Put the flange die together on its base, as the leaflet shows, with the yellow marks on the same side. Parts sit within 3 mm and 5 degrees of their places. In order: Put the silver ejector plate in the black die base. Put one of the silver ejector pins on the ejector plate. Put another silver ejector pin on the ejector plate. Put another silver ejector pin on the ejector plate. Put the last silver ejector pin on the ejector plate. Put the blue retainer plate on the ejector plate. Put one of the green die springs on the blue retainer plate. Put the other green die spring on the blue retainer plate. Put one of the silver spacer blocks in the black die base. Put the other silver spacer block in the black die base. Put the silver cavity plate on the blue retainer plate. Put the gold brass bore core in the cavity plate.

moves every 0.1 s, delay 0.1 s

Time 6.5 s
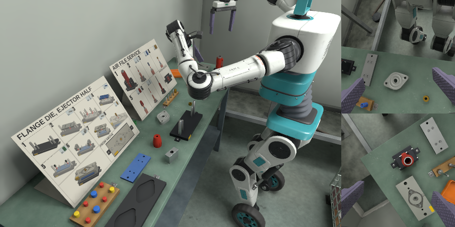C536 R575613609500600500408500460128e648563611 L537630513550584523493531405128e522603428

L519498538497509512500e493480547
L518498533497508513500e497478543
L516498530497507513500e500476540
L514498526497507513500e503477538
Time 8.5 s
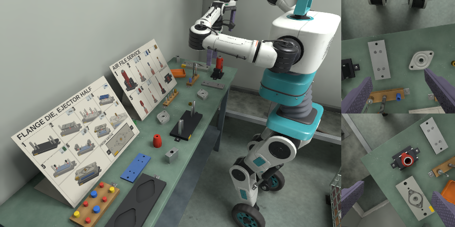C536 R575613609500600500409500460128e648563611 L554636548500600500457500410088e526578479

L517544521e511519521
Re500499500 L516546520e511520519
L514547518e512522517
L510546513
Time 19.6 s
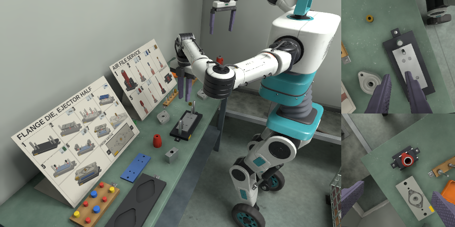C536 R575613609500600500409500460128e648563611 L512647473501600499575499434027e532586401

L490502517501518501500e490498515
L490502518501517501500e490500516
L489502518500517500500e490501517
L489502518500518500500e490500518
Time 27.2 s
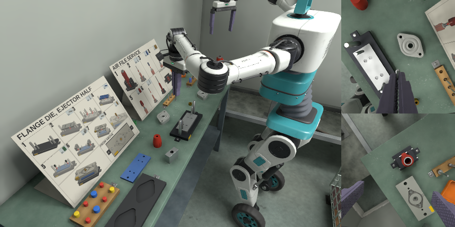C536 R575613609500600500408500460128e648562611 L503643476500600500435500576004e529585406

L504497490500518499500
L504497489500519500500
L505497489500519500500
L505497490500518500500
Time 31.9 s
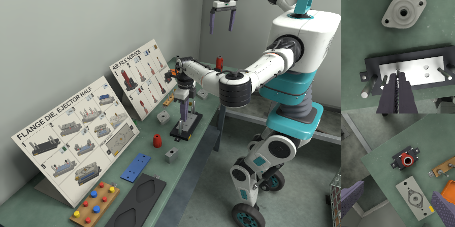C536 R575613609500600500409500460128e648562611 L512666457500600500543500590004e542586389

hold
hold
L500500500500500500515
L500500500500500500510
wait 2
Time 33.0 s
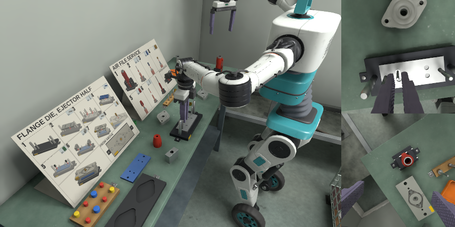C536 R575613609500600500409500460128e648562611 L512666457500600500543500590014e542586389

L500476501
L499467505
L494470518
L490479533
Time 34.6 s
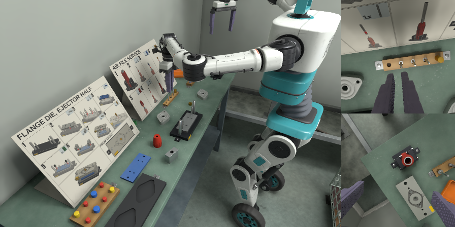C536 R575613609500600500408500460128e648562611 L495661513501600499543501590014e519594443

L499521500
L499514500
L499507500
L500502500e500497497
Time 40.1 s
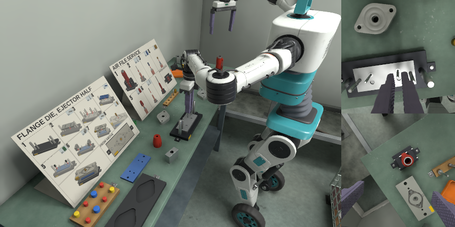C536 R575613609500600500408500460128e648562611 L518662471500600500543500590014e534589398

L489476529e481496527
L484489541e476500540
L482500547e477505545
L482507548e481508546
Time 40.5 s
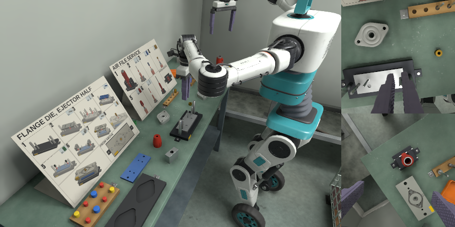C536 R575613609500600500408500460128e648562611 L513651483500600500543500590014e527588409

L481508548e485506546
L481509549e488504549
L481509549
L482512545
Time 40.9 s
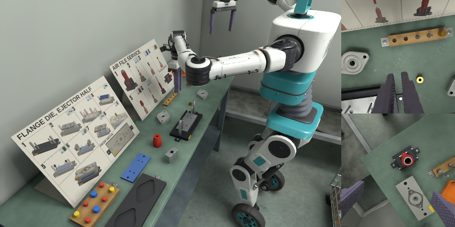C536 R575613609500600500408500460128e648562611 L505654504501600499543501590014e519591431

L485519538
L489525527
L494528513
L498526504
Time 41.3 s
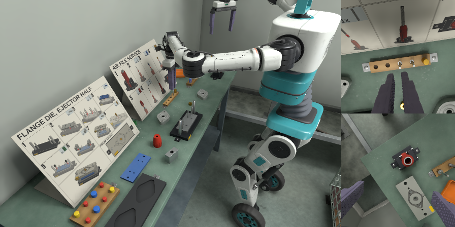C536 R575613609500600500408500460128e648562611 L498662521501600499543501590014e519594449

L499520501
L499512500
hold
L500501499
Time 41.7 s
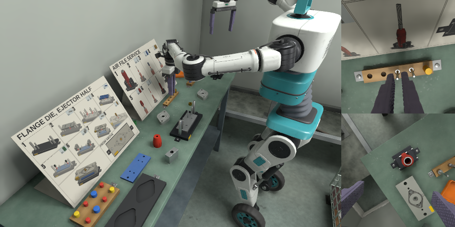C536 R575613609500600500409500460128e648562611 L498670522500600499543500590014e519598451

hold
hold
L500500500500500500486
hold
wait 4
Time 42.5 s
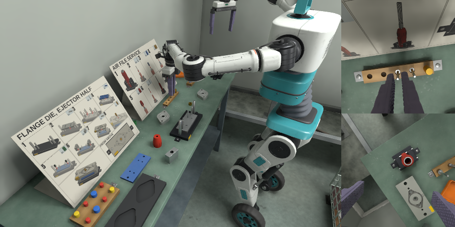C536 R575613609500600500408500460128e648562611 L498671522500600500543500590014e519598450

hold
hold
L500497500
L500491500
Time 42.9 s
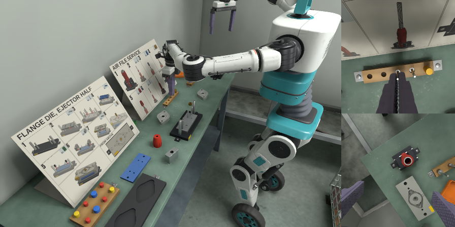C536 R575613609500600500408500460128e648562611 L498671522500600500543500590004e519598450

L500482500
L500472500
L501465494e497481494
L504462484
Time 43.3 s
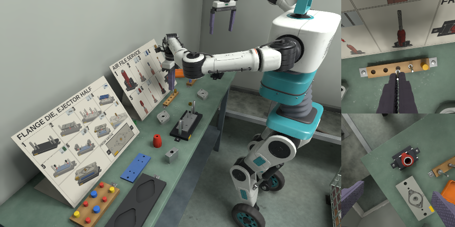C536 R575613609500600500408500460128e648562611 L498661522500600500543500590004e519595450

L508467471
L511479459500500499500
L512488453
L512492452
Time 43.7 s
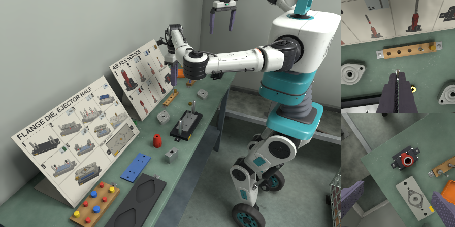C536 R575613609500600500409500460128e648562611 L502648507499600501543500590004e519589437

L512492452
L513492451
L513491451
L512491452
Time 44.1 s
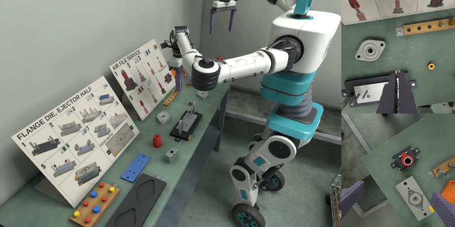C536 R575613609500600500409500460128e648562611 L507644486499600501543500590004e524588415

L512491452
L512492451
L512499455
L510511462
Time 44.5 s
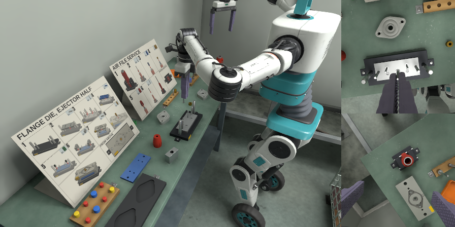C536 R575613609500600500409500460128e648562611 L513641464499600501543500590004e536585396

L506524474
L502535489
L500538498
L500535500
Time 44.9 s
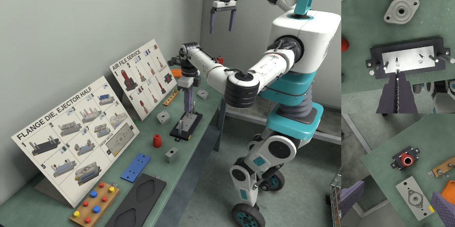C536 R575613609500600500408500460128e648562611 L515653455501600500543500590004e545584386

L500528500
L500520500
L500511500
L500504500
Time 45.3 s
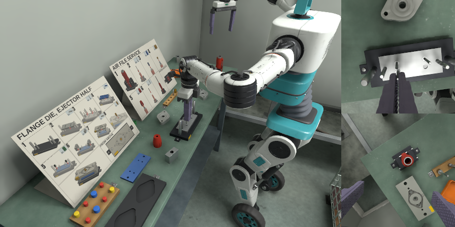C536 R575613609500600500408500460128e648562611 L515664455500600500543500590004e545585387

hold
hold
L500501500
L501503500
L501504500
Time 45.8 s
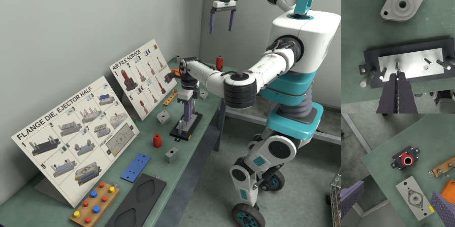C536 R575613609500600500408500460128e648562611 L515665455500600500543500590004e545585387

L500504501
hold
L500501500
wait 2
L500501500500500500515
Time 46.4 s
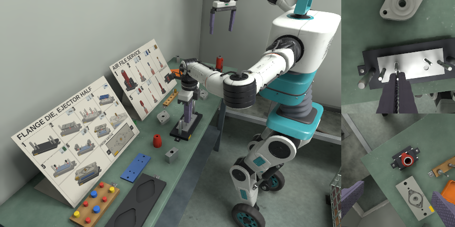C536 R575613609500600500409500460128e648562611 L516666455500600500543500590004e544586387

L500501500500500500510
hold
hold
hold
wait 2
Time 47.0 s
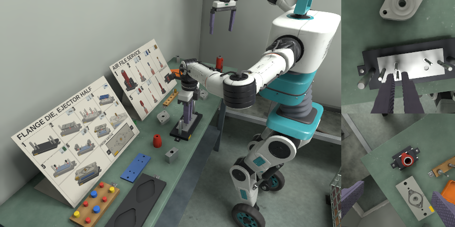C536 R575613609500600500409500460128e648562611 L516666455500600500543500590014e544586387

hold
L500496500
L500491500
L500481501
L500468502
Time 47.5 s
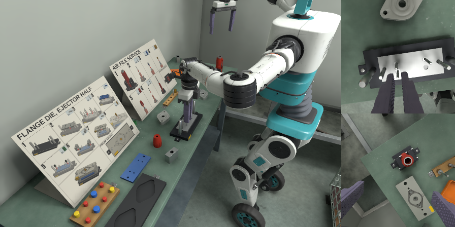C536 R575613609500600500408500460128e648562611 L516665455500600500543500590014e545585387

L498466511
L494474528
Re500499500 L491486542e468504534
L491498548
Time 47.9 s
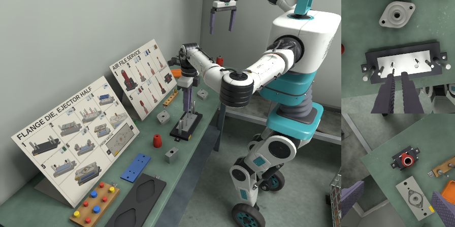C536 R575613608500600500408500460128e648562611 L514651461500600500543500590014e540586391

L491504549
L491506549
L490506550
L491506550
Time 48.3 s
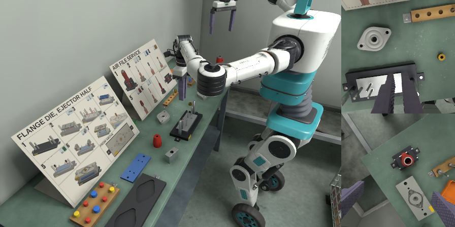C536 R575613609500600500408500460128e648562611 L510652483500600499543500590014e526588410

L491506550
L490506550
L490506550
L490506549e496500548
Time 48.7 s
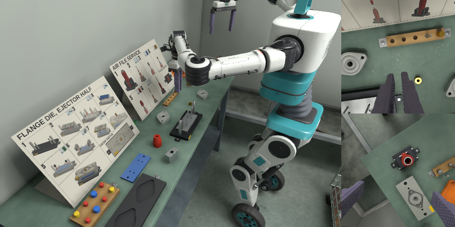C536 R575613609500600500408500460128e648562611 L506654505501600499543500590014e519591432

L491510545
L493518538
L495526526
L496527512
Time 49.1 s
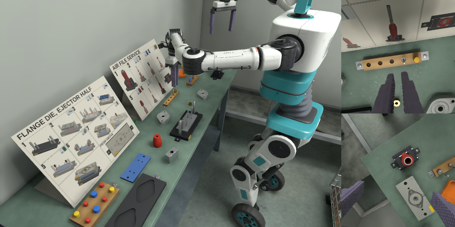C536 R575613609500600500408500460128e648562611 L502659525501600499543500590014e519593453

L498524503
L499518500
L500512500
hold
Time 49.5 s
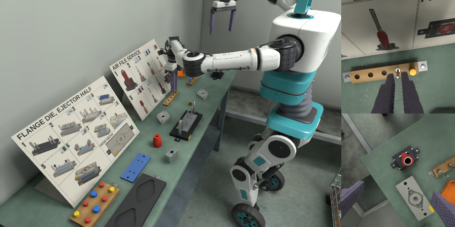C536 R575613609500600500409500460128e648562611 L501670528500600500543500590014e520597456

hold
hold
L499500500500500500486
hold
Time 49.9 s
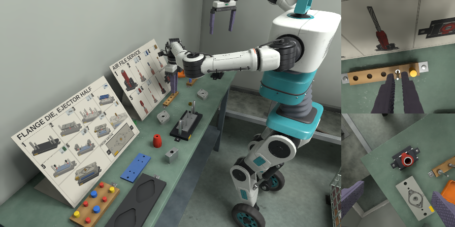C536 R575613609500600500409500460128e648562611 L501671528500600500543500590014e520598456

hold
hold
hold
hold
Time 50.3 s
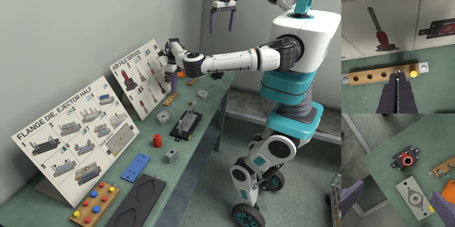C536 R575613609500600500408500460128e648562611 L501671528500600500543500590004e520598456

L500497500
L500491500
L500480500
L500468499
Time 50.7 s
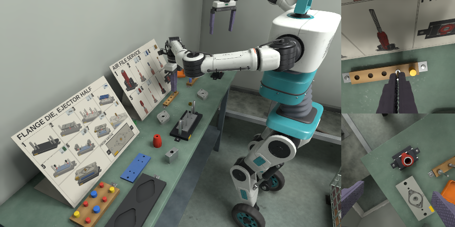C536 R575613609500600500408500460128e648562611 L501668528500600500543500590004e520597456

L503462492
L507462481e496481479
L511469468
L515480457
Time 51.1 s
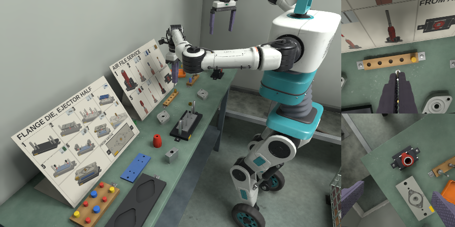C536 R575613609500600500408500460128e648562611 L503652523499600500543500590004e518590451

L517488451
L517490450
L517490451
L518490451
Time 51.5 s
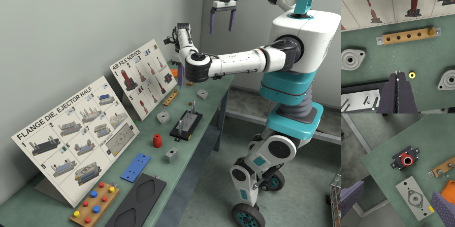C536 R575613609500600500409500460128e648562611 L510645501499600501543500590004e520588430

L518490450
L517491450
L516496453
L515506457
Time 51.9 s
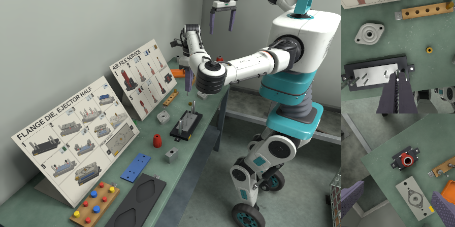C536 R575613609500600500409500460128e648562611 L518641480499600501543500590004e527586409

L511519468
L506533484
L501540496
L500539500
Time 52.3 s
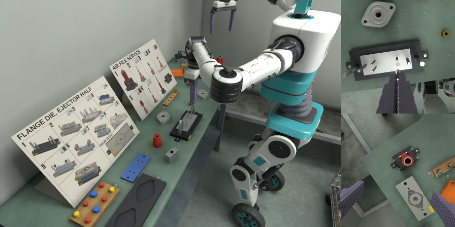C536 R575613609500600500408500460128e648562611 L522652469500600500543500590004e536586395

L500531500
L500521500
L500512500
hold
